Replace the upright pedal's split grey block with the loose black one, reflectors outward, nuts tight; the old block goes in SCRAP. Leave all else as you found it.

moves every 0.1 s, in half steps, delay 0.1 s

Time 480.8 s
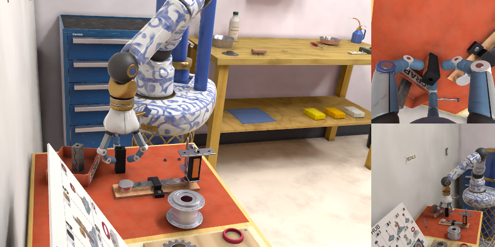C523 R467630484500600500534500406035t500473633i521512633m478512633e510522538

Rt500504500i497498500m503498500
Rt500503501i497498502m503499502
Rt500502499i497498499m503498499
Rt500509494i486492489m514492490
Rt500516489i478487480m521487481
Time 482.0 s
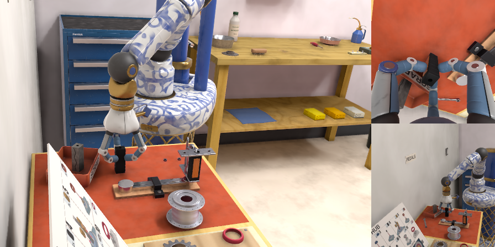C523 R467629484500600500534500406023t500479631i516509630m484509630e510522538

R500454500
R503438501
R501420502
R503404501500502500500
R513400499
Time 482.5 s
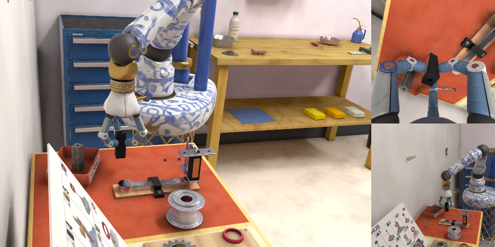C523 R467616484500600500534500406023t500479631i516509630m484509630e510516544

R531404497502502499500
R559426496
R584452494
R599474491500502500500
R603488491
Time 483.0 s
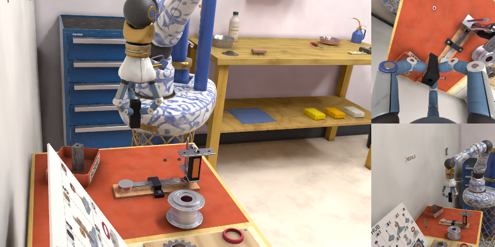C523 R479595483500600500533500405023t500479631i516509630m484509630e513510554

R603492491
R602492492e529508515
R588498493
R569506494
R544516495
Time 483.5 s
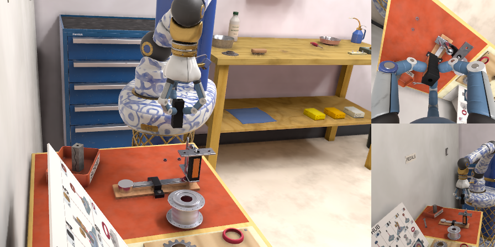C523 R505592481499600500532500405023t500479631i516509630m484509630e522512559

R519522497
R506518498
hold
R498500501500502500500
R498498501
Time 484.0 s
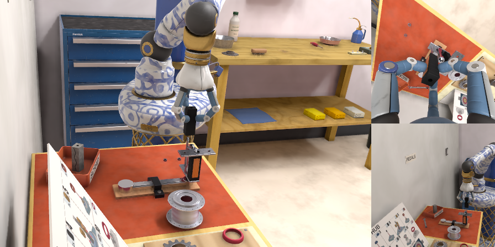C523 R511596481500600500532500405023t500479631i516509630m484509630e525515559

hold
R500500500
R497504499500498500500
R496508498
R498512497
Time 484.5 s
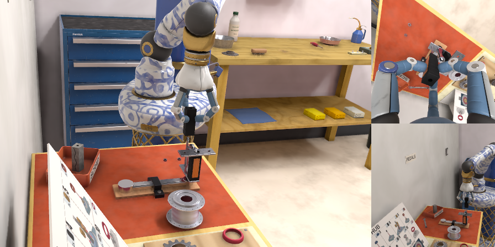C523 R511597481500600500531500405023t500479631i516509630m484509630e525515559

R499512498
R500512500
R500512500
hold
hold
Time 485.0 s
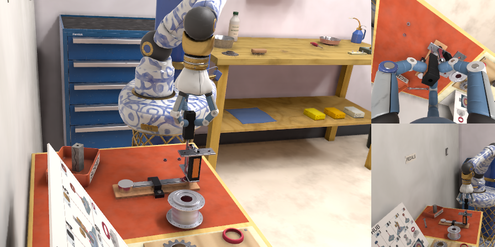C523 R511599480500600500532500405023t500479630i516510630m484510630e526516558

hold
R500522500
R500536500500498500500
R501548502
R501560502t500515492i480488485m520488484
R501566502
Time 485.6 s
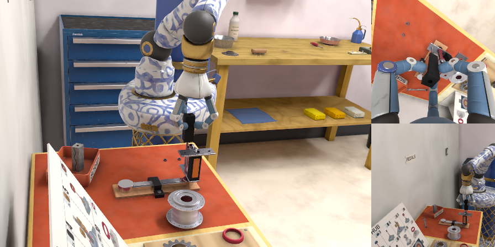C523 R510602480500600499532499405024t500479629i516510629m484510629e526517557

R501566502
R500564500
R500562500502498499500
R500560500
R500556500
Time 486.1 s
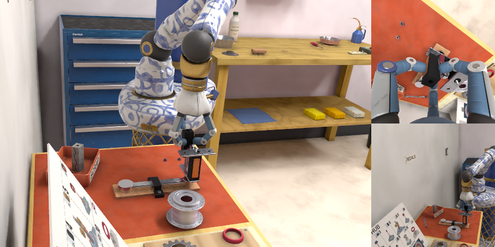C523 R510613480500600500533500405024t500478629i517510629m484510629e528520554

R500552500
R500546500
R500536500
hold
hold
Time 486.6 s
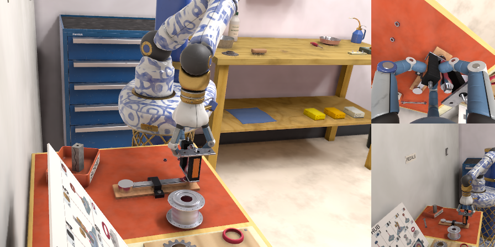C523 R510620480500600500533500406024t500478629i517510629m484510629e529523552

R500526500
R500530500
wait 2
R500514500t500512495i483491490m516490490
R500502500t500504498i494496497m506496497
R500500500t500499500i499500500m501500500
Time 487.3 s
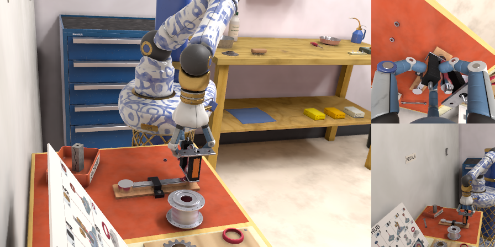C523 R510620480500600500533500406024t500478629i517510629m484510629e529523551

Rt500499499i501501500m499501500
Rt500498500i502501500m498501500
Rt500497500i502501500m498501500
Rt500494501i506503501m493504501
Rt500494502i507504502m492504502
Rm493504502
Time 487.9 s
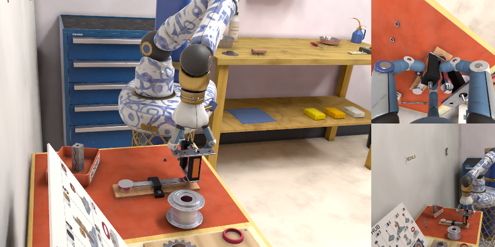C523 R510620480500600500533500406031t500474630i520511630m481512630e529523552

Rt500498502i504503502m495502502
hold
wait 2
Ri501500500
R500502500
hold
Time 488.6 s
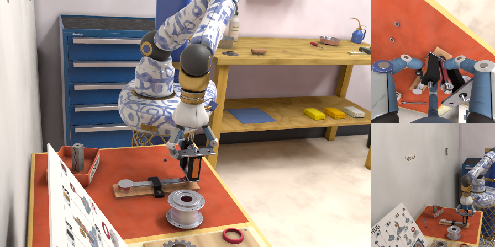C523 R511620480500600500533500406045t500469632i526515632m474515632e529523552

hold
hold
R500484500
R500466500
R498450501
R498444501500502500500t500498501i502501501m498501501e486476516
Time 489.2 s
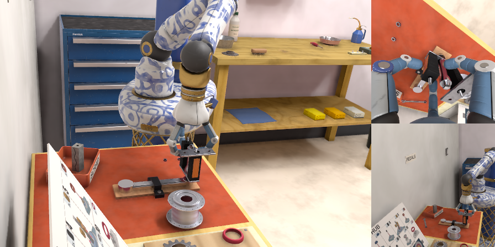C523 R511617480500600500533500406045t500469632i527515632m474515632e529522553

R502444496500510500500e489482512
R505454485500520500500m498501501e497496502
R512474464501528502500t500499501
R517496449501530502500
R517506449500526500500
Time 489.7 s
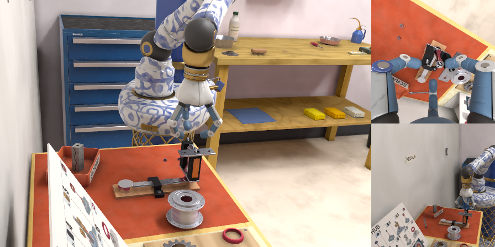C523 R512605477500600500521500402049t500467633i528516633m472516633e528520554

R513506461499528498500
R506502480499558498500
R503502493499592498500
R500500500497608499500
R500500500497610499500
